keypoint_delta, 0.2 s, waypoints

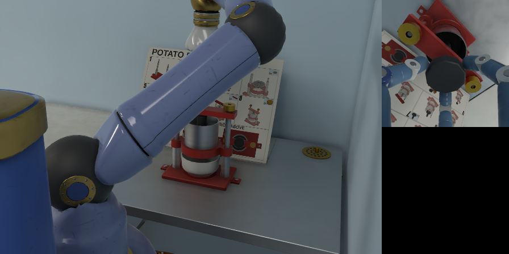R 39 275 952, 0 100 0, -99 0 11, 50, tips 0 -33 146, 29 16 147, -28 16 146. Base. Camera 510, 1 37 93, 100 -3 0

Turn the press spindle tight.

R500500500494499494505499507t500501500i500501500m504498500 B500500500
